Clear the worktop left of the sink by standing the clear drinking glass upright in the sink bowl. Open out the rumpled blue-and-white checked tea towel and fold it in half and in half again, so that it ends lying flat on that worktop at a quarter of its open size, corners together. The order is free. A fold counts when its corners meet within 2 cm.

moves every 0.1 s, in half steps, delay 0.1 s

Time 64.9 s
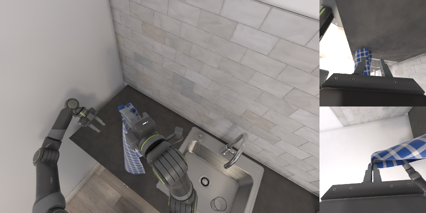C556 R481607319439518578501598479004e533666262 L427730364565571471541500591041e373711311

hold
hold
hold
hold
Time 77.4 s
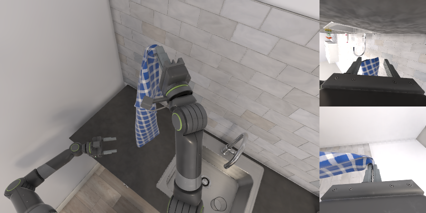C556 R505573351465483592506402484004e530639254 L451738342598509519480500598066e349727276

hold
hold
hold
hold
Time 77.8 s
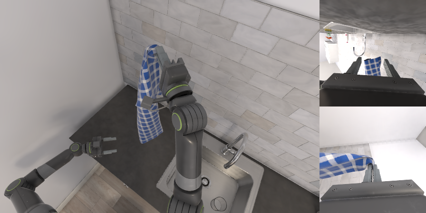C556 R505573351465483592506402484004e530639254 L451738342598509519480500598066e349727276

hold
hold
hold
hold
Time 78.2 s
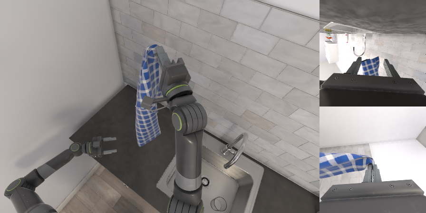C556 R505573351465483592506402484004e530639254 L451738342598509519481500598066e349727276

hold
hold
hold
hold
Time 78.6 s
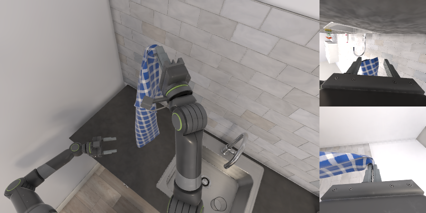C556 R505573351465483592506402484004e530639254 L451738342598509519481500598066e349727276

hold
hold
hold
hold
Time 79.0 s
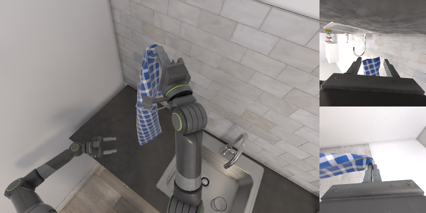C556 R505573351465483592506402484004e530639254 L451738342598509519481500598066e349727276

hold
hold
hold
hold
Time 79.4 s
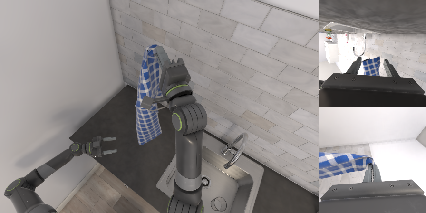C556 R505573351465483592506402484004e530639254 L451738342598509519481500598066e349727276

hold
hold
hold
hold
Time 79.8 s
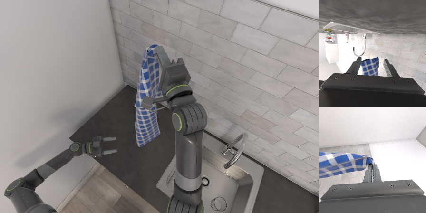C556 R505573351465483592506402484004e530639254 L451738342598509519481500598066e349727276

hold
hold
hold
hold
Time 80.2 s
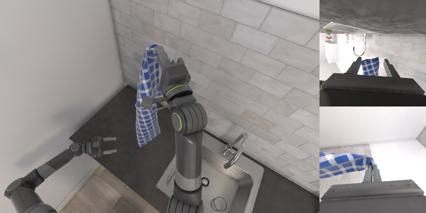C556 R505573351465483592506402484004e530639254 L451738342598509519481500598066e349727276

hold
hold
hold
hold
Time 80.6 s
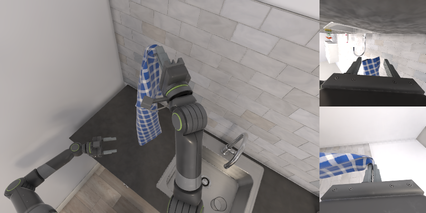C556 R505573351465483592506402484004e530639254 L451738342598509519481500598066e349727276

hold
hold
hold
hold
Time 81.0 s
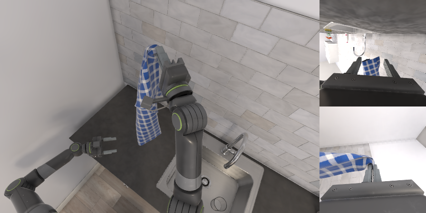C556 R505573351465483592506402484004e530639254 L451738342598509519481500598066e349727276

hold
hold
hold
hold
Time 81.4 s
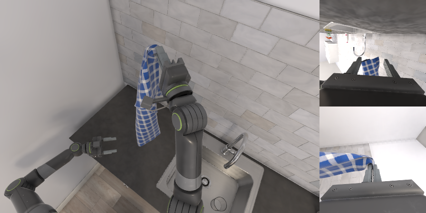C556 R505573351465483592506402484004e530639254 L451738342598509519481500598066e349727276

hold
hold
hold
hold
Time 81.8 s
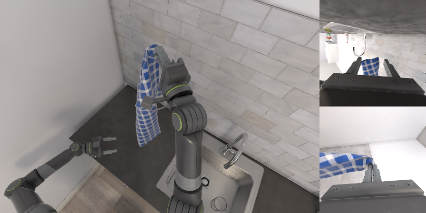C556 R505573351465483592506402484004e530639254 L451738342598509519481500598066e349727276

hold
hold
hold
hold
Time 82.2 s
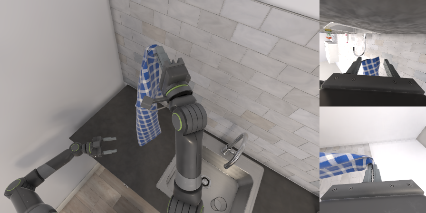C556 R505573351465483592506402484004e530639254 L451738342598509519481500598066e349727276

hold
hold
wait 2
R500500491511506472500
R500500491523512442500
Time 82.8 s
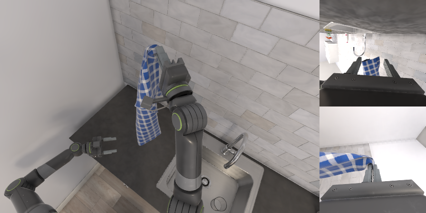C556 R505573351465483592503402482004e530639254 L451738342598509519481500598066e349727276

R499498494526512431500
R500498496525512429500
R501498493526514431500
R501500493526514431500
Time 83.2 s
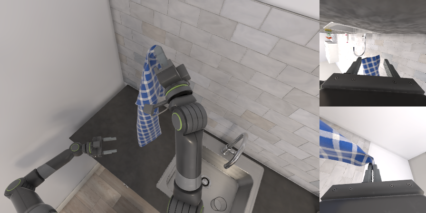C556 R505573351465483592452419466004e530639254 L451738342598509519481500598066e349727276

R501500493527514429500
R501498493529514423500
R501498493529514423500
R501498493529514423500
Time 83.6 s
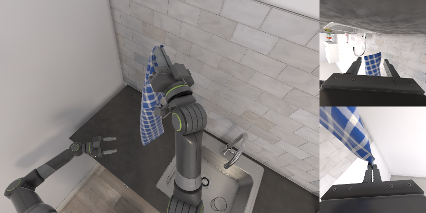C556 R505573351465483592414466461003e530640254 L451738342598509519481500598066e349727276

R501500493529514423500
R499500494527512429500
R499500494516508456500
R501498493
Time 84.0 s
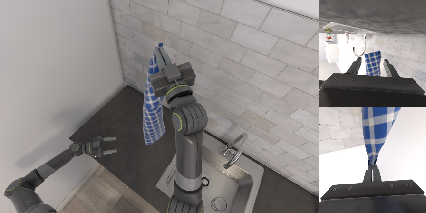C556 R505573351464483592408523468003e530640254 L451738342598509519481500598066e349727276

hold
hold
hold
hold
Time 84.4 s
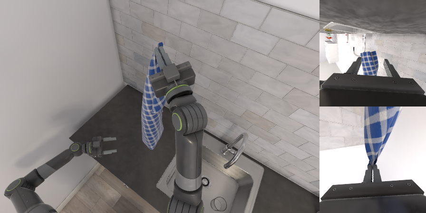C556 R505573351465483592408525469003e530639254 L451738342598509519481500598066e349727276

hold
hold
R501498493502500499500
hold
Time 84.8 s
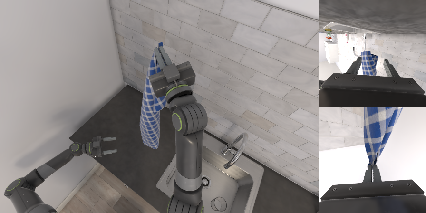C556 R505573351465483592408525469003e530639254 L451738342598509519481500598066e349727276

hold
R499500494
hold
hold
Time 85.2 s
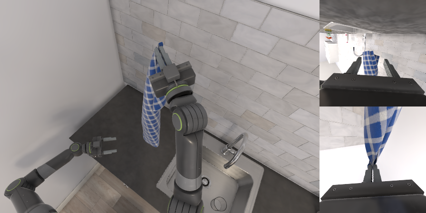C556 R505573351465483592408526469003e530639254 L451738342598509519481500598066e349727276

hold
hold
hold
hold
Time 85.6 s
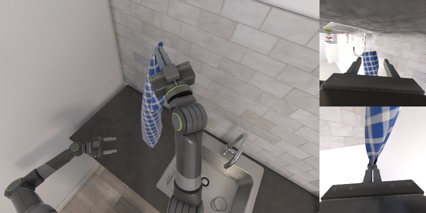C556 R505573351465483592408526469003e530640254 L451738342598509519481500598066e349727276

hold
hold
hold
R505500478507494492500
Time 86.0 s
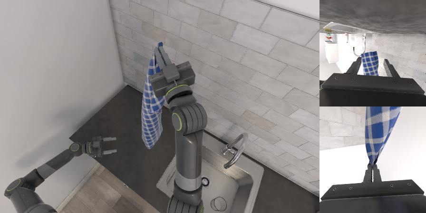C556 R505573351464483592408526469003e530640254 L451738342598509519481500598066e349727276

R510500462512486483500
R515500457514484480500
R512500456514484480500
R508502458514484480500
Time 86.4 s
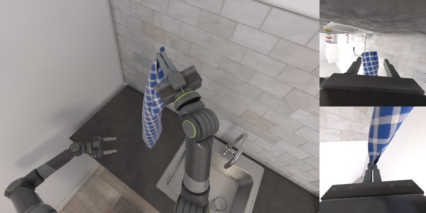C556 R507573344454480586415539464003e536644255 L451738342598509519481500598066e349727276

R506500457514484480500
R506500459514484480500
R511498459514484480500
R511500459514484480500
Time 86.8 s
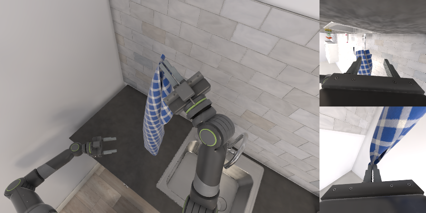C556 R509574336441480578428556460003e543646254 L451738342598509519481500598066e349727276

R511502459515484481500
R508502458514484482500
R507500461513486480500
R505498473
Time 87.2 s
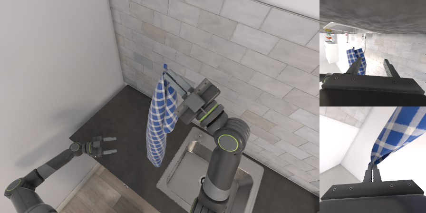C556 R512574328429481568442570459003e548647252 L451738342598509519481500598066e349727276

R503498487503498496500
R499498494
hold
hold
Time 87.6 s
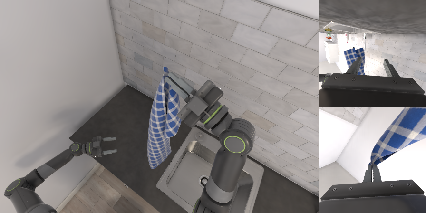C556 R512574326427483566446573459003e549645251 L451738342598509519480500598066e349727276

hold
R503500496
hold
hold
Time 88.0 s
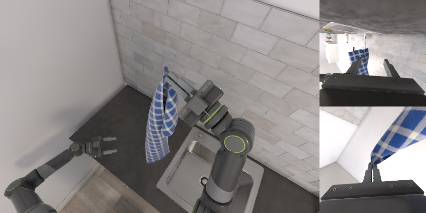C556 R512574327427483566446573459003e549645251 L451738342598509519480500598066e349727276

R500498496
hold
hold
hold
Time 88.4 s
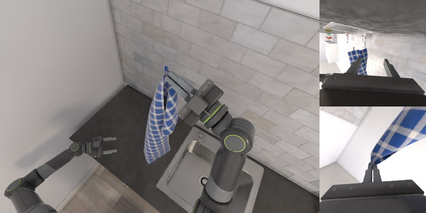C556 R512574327427483566446573459003e549645251 L451738342598509519481500598066e349727276

hold
hold
hold
hold
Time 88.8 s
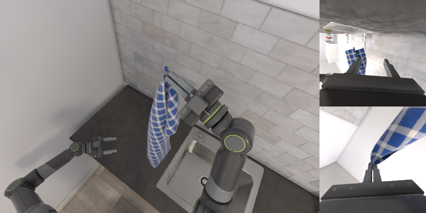C556 R512574327427483566446573459003e549645251 L451738342598509519481500598066e349727276

hold
hold
hold
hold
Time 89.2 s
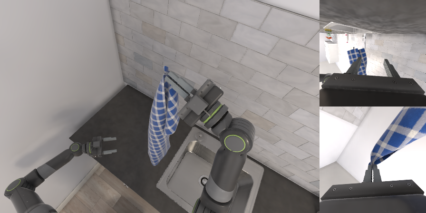C556 R512574327427483566446573459003e549645251 L451738342598509519480500598066e349727276

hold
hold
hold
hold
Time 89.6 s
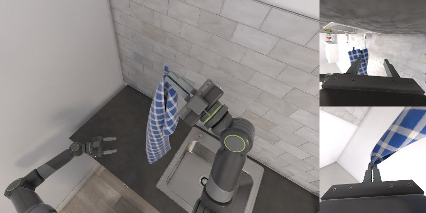C556 R512574327427483566446573459003e549645251 L451738342598509519481500598066e349727276

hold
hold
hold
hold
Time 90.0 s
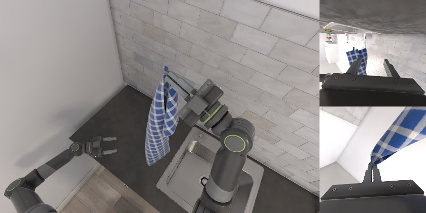C556 R512574327427483566446573459003e549645251 L451738342598509519481500598066e349727276

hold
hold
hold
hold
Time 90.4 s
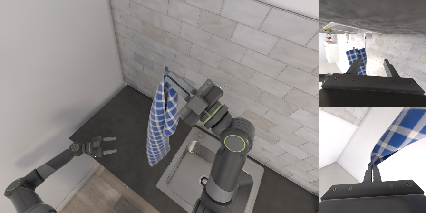C556 R512574327427483566446573459003e549645251 L451738342598509519481500598066e349727276

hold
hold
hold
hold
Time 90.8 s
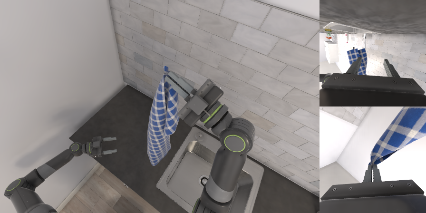C556 R512574327427483566446573459003e549645251 L451738342598509519481500598066e349727276

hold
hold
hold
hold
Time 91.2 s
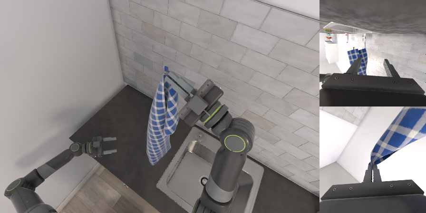C556 R512574327427483566446573459003e549645251 L451738342598509519481500598066e349727276

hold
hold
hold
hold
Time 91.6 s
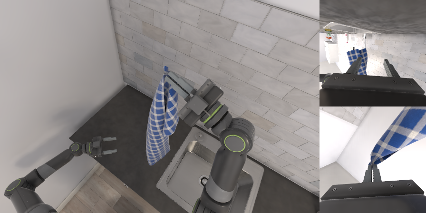C556 R512574327427483566446573459003e549645251 L451738342598509519481500598066e349727276

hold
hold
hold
L509496500500508504500
L515494504501516506497
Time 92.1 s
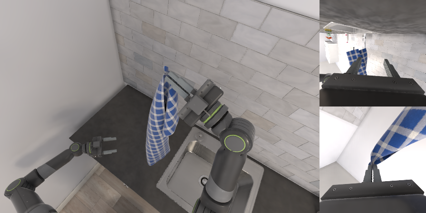C556 R512574327427483566446573459003e549645251 L451738342598509519481500598066e349727276

L518494505499518507500
L520494504499520507500
L526492507501526506495
L534490510503532505495
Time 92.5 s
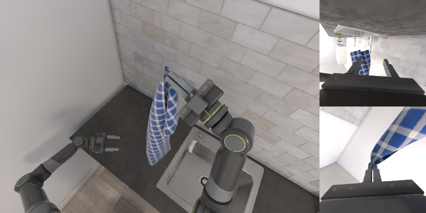C556 R512574327427483566446573459003e549645251 L456737344599514503497500600060e355730282

L537490511501534506500
L536490509500534509500
L530490503503528510500
L524492499503520510497
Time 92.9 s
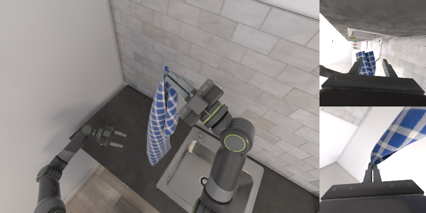C556 R512574327427483566446573459003e549645251 L464735347596520478522500597058e371736295

L520494499503518510500
L521494501504518509497
L537494502506524508500
L554494500504532507496
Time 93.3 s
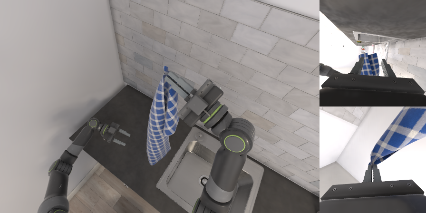C556 R512574327427483566446573459003e549645251 L468734348590527465537499593052e383736303

L565492497501536506500
L565492492500536504500
L551494490499530498500
L538494490497522495496
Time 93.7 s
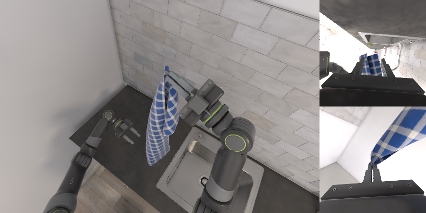C556 R513574327427483566445573459003e549645251 L482733348576530442560500580048e407733313

L531494491496518496500
L528496493496516496500
L519498493
hold
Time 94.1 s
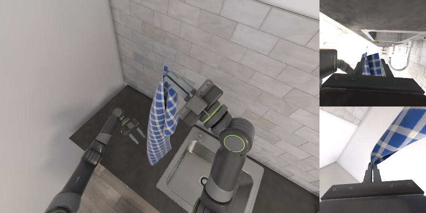C556 R512574327427483566446573459003e548645251 L489733347569524432571500571044e422729317

hold
L498496496500500500500
hold
hold
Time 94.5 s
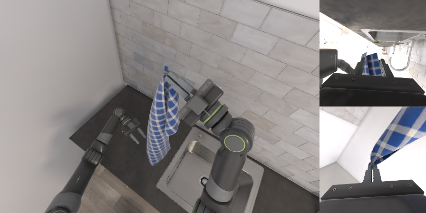C556 R512574327427483566446573459003e549645251 L489733347569524431571500571044e423729317

hold
hold
hold
hold
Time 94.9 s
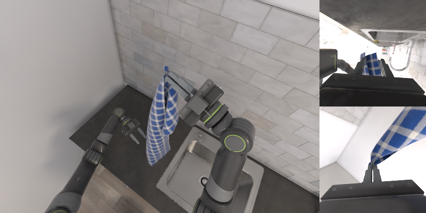C556 R512574327427483566446573459003e549645251 L489733347569524431571500571044e423728317

hold
hold
hold
hold
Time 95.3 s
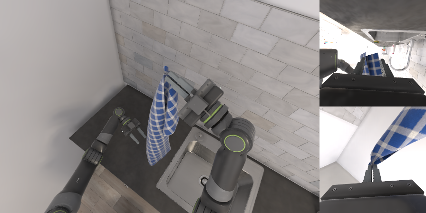C556 R512574327427483566446573459003e549645251 L489733347569524431571500571044e423728317

hold
hold
hold
hold
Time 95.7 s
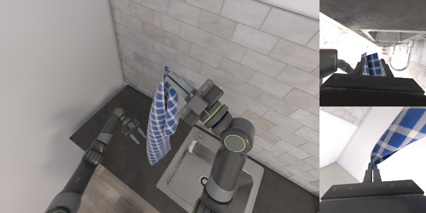C556 R512574327427483566446573459003e549645251 L489733347569524431571500571044e423728317

L507494465500500500495
L516492432500500500490
L518492420
L521492425
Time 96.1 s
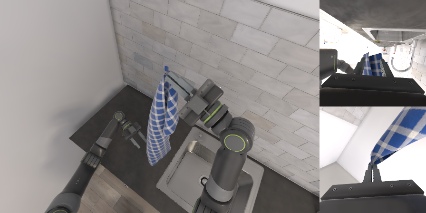C556 R512574327427483566446573459003e549645251 L492732336569525432570500571044e419737311

L526498440
L530504456
L532510462
L530510465
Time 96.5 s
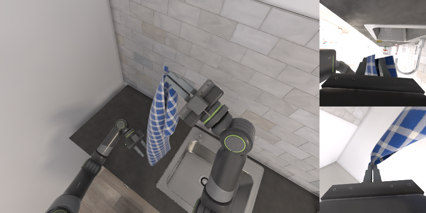C556 R512574327427483566446573459003e549645251 L498733326569524432571500571034e420742307

L518504478
hold
hold
L499498498502500499466
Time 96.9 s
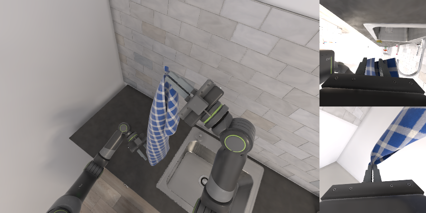C556 R512574327427483566446573459003e548645251 L501734323569524431571500571034e423745304

hold
hold
hold
hold
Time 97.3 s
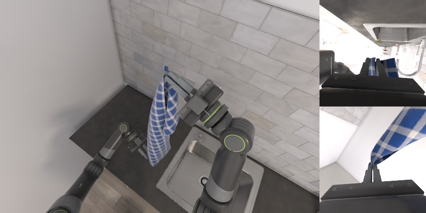C556 R512574327427483566446573459003e548645251 L501734323569524432571500571012e423745304

hold
hold
hold
hold
